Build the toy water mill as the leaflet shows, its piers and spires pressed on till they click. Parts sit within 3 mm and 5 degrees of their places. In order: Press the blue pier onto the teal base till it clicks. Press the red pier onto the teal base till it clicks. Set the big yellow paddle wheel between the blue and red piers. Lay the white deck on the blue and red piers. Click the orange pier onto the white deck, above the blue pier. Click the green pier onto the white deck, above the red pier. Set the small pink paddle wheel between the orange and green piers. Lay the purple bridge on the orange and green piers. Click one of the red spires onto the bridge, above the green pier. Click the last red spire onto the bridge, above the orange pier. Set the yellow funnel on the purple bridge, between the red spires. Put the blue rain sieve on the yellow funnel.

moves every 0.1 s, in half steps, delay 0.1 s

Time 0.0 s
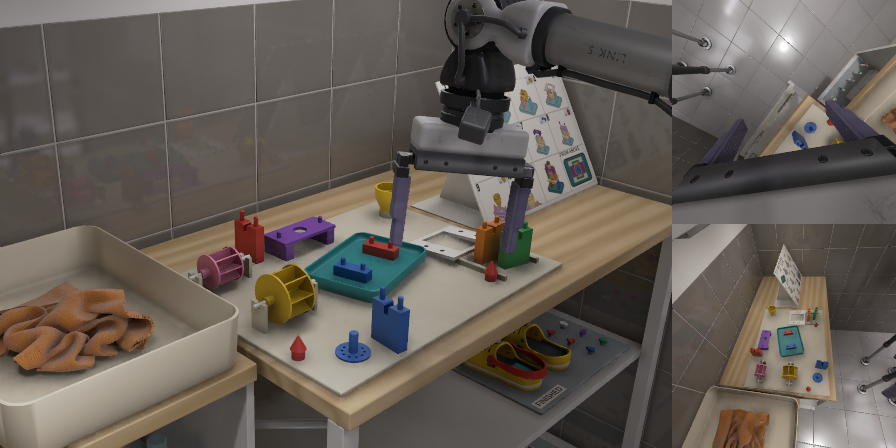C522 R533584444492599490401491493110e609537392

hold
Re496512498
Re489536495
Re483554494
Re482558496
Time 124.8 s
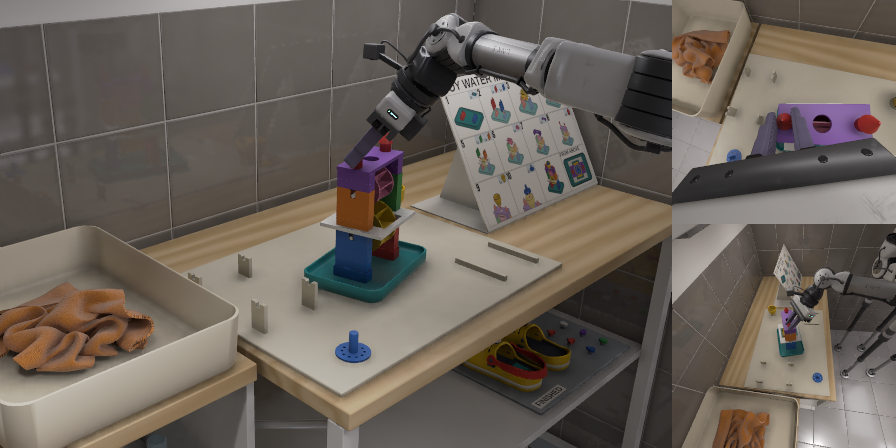C522 R509592539442579519530499595022e587544448

hold
hold
hold
R508480497
R518460498e516468498
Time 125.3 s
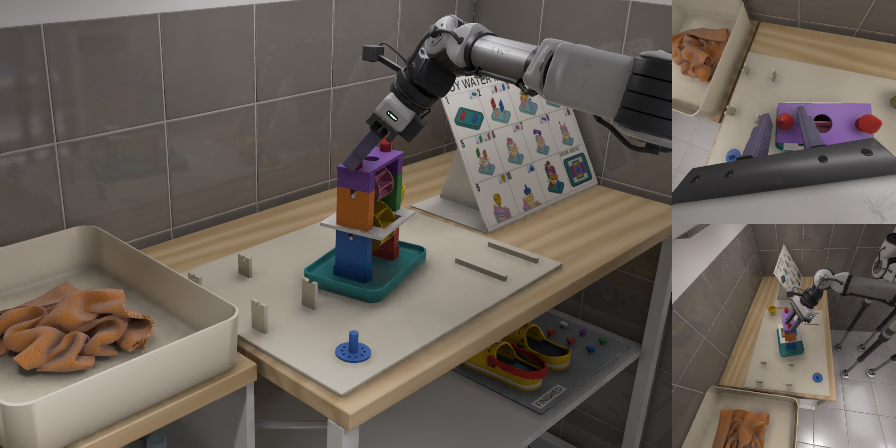C522 R509592539442580519530499595035e587544448

R532448517e509460507
R540454542
R546468564
R549480572
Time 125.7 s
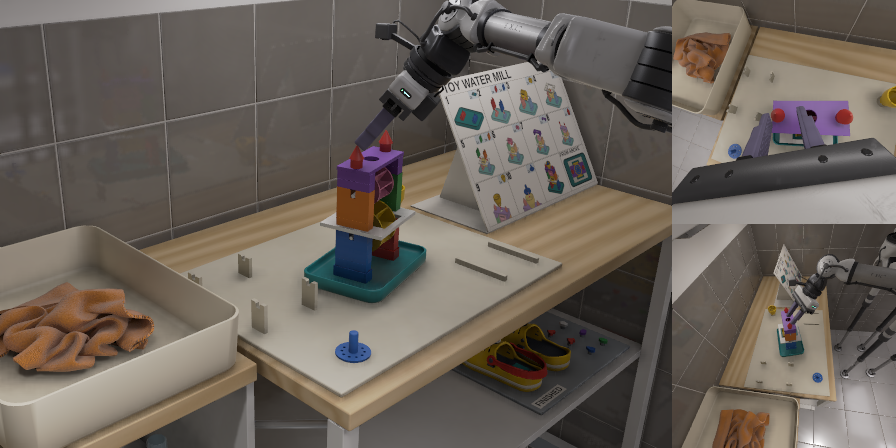C522 R515583543442579519530499595035e588538449

R543486570e458500540
R534488563e454514541
R521496548e463512534
R511502529
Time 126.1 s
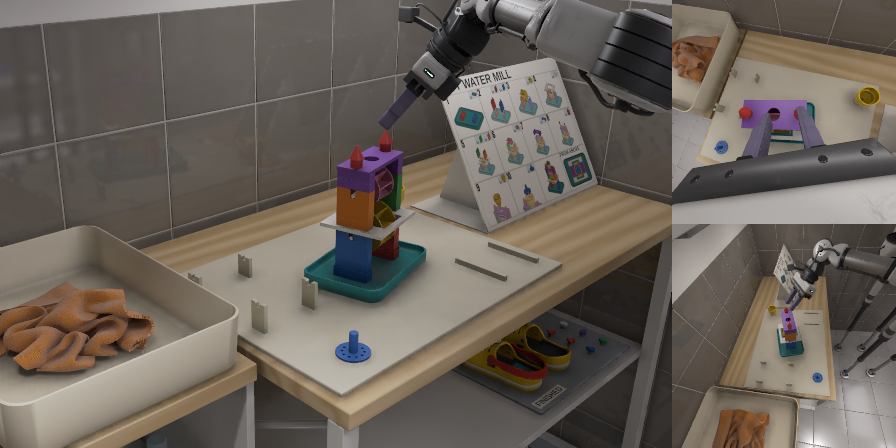C522 R524580557442580519530499596035e579536459

R503504514
hold
hold
hold
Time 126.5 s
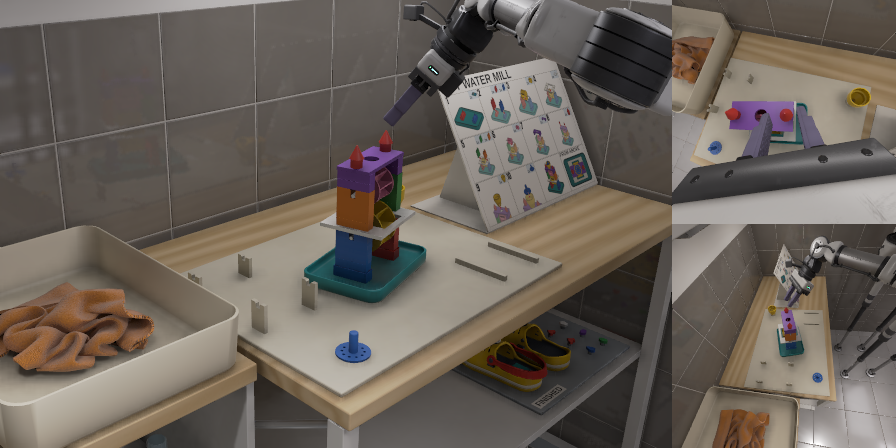C522 R525580560442580519530499595035e578536460

hold
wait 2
R506496522500508500540
R513496549500514502540
R528506576500518502540
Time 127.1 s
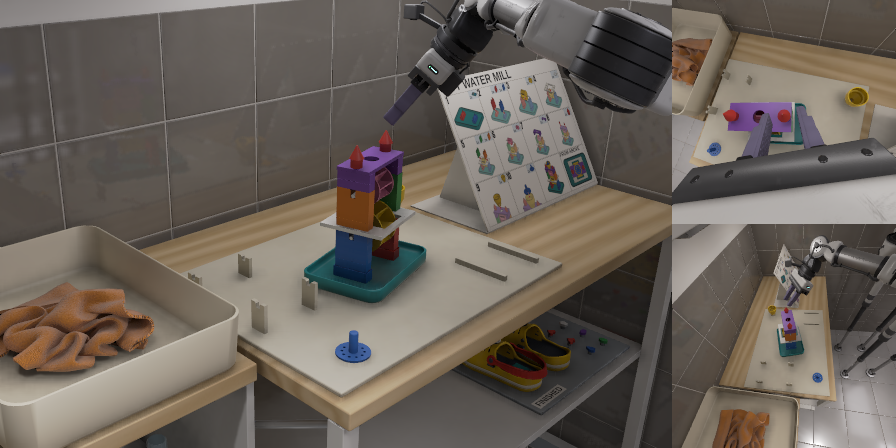C522 R527580564443579522534499594035e576536462

R537524591500520502540
R535542595500524502531
R527558592500524504500
R517570587500526504500
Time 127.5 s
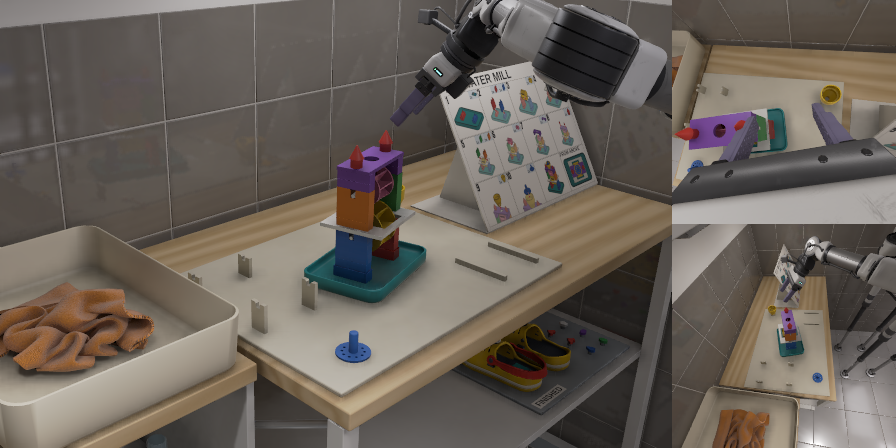C522 R533587582445578530548500588075e568538473

R508576584502526502500
R500580578502526502500
R495582575502526502500
R493582573502526504500
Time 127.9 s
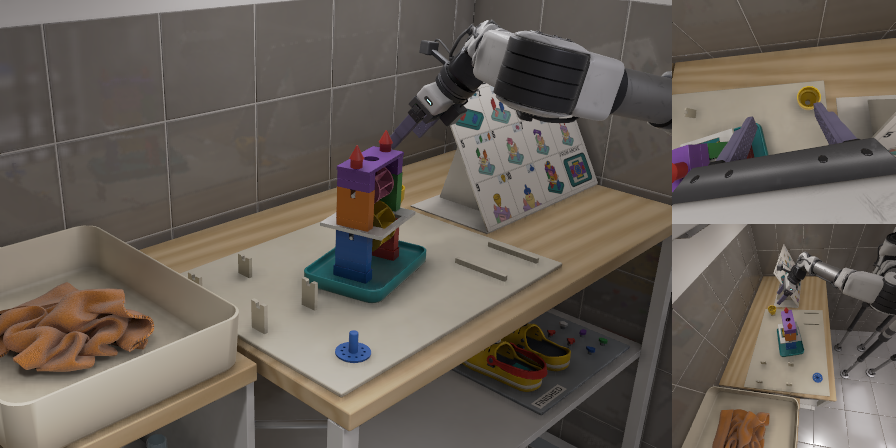C522 R535601596450577539561500579081e562545482

R493582571502524504500
R492578561502520502500
R491572547502514500500
R489554529502508500500e491532527
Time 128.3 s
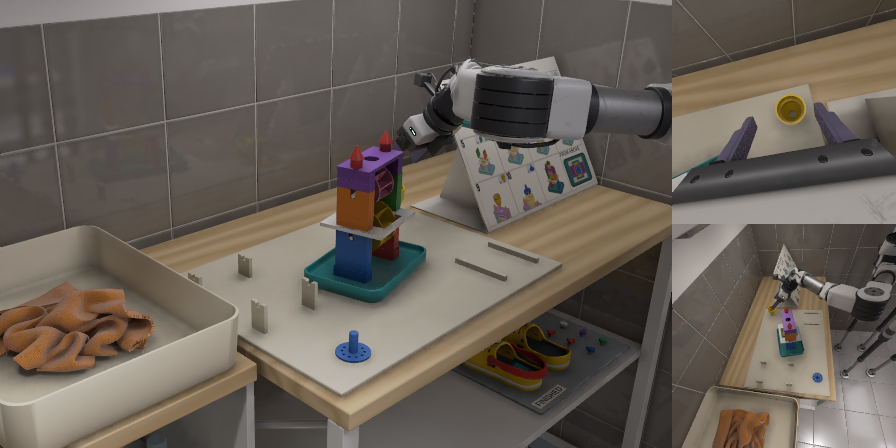C522 R534617610455576547572500569081e557556491

R491538515
R495518507
hold
hold
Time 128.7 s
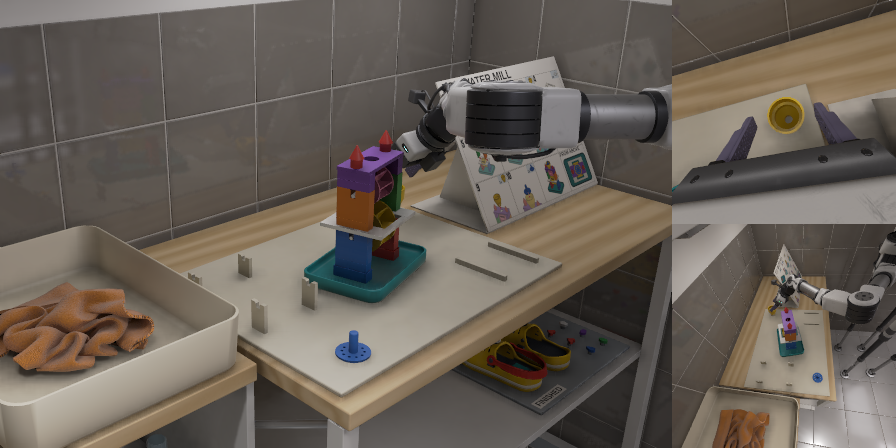C522 R533624613456576548574500567081e555562495

hold
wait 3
R496512504
R493526509
R491538511
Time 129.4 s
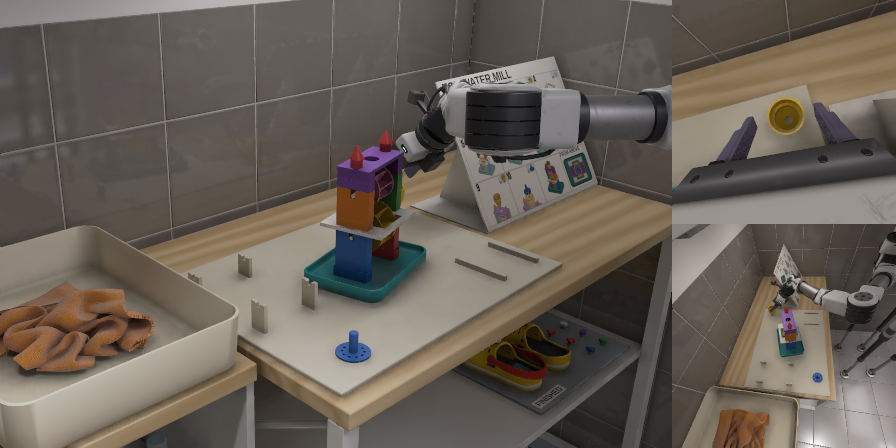C522 R532626614456576548574500567081e555563496

R489540511
R491536509
R491530507500498502500
R494520505
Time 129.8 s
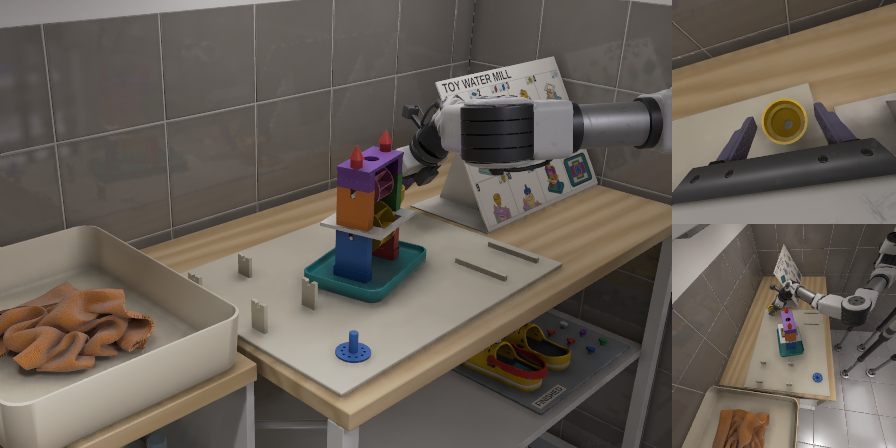C522 R530633616456576548574500568081e555568498

R496512504
hold
R500502500
hold
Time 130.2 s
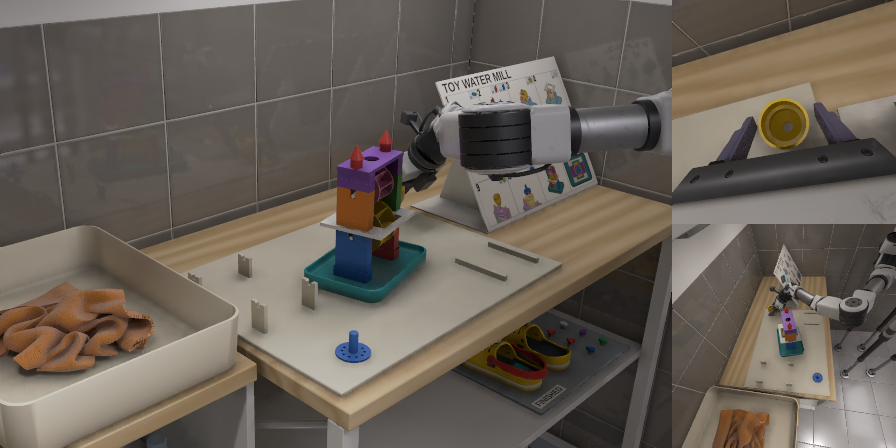C522 R530635616455576548573500568081e555570499

hold
R500500500500500500493
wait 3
R500500500500500500493
hold
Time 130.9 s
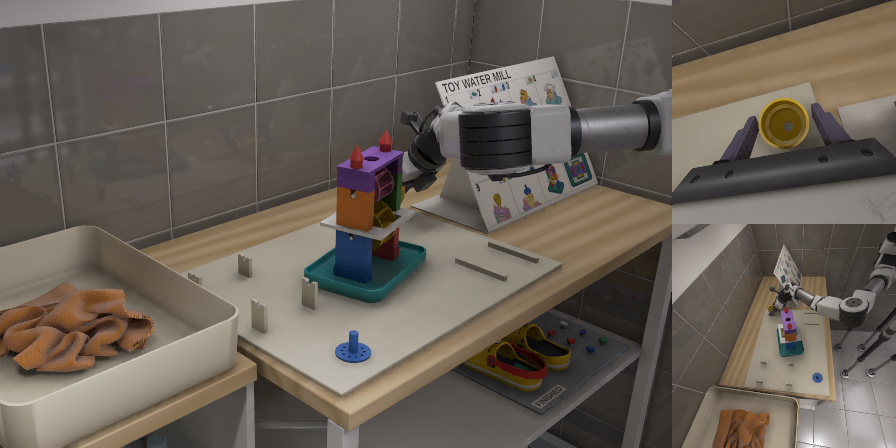C522 R530635616455576548573500568067e555570499

R500500500500500500493
hold
R500500500500500500493
hold
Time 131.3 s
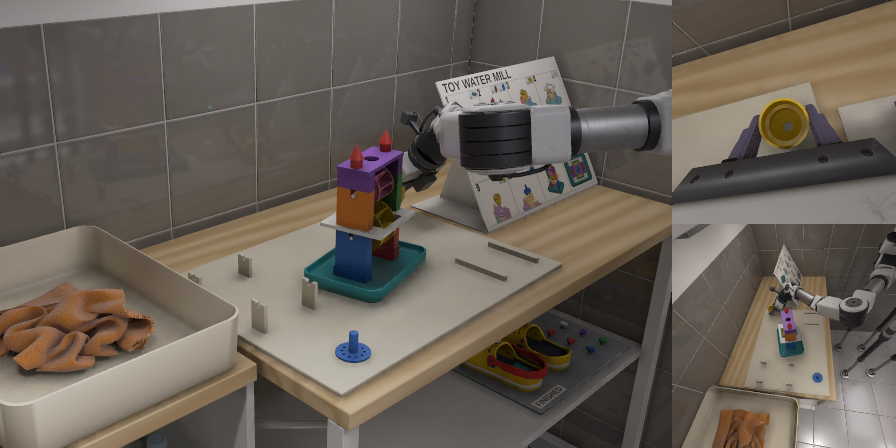C522 R530635616455576548573500568058e555570499

hold
hold
R500500500500500500493
R500500500500500500504
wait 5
R500472498500502500500
R499442492
R493414475500508500500
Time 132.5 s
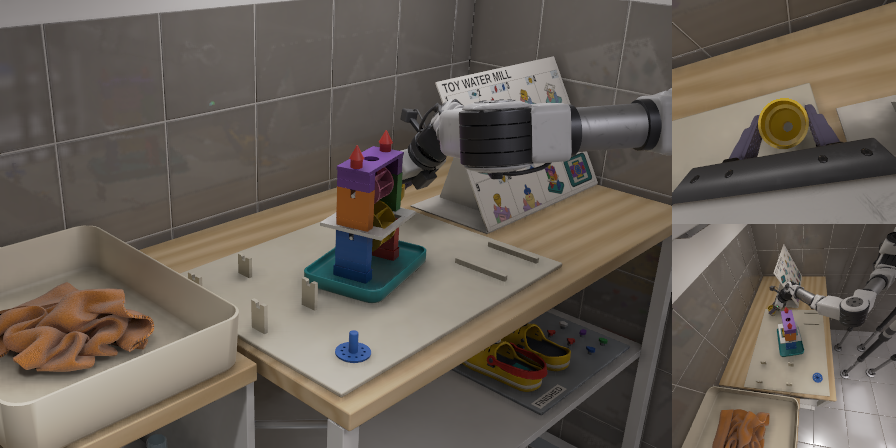C522 R530630615456576548574500567057e555566498

R490404455500512500500e519420444
R484398439500516500500
R486398435500518500500
R483400433500518500500
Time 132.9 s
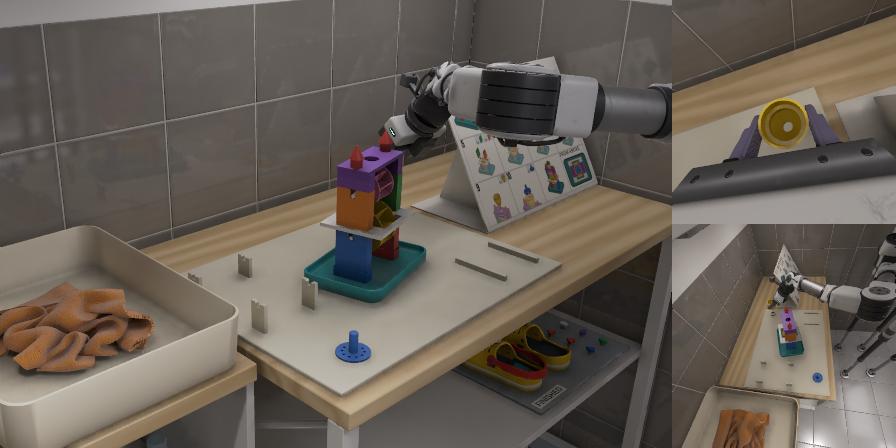C522 R527610605461575553580500560057e560551485

R483404431500518500500
R483406429500520498500
R483406429500520498500
R483408427500520500500
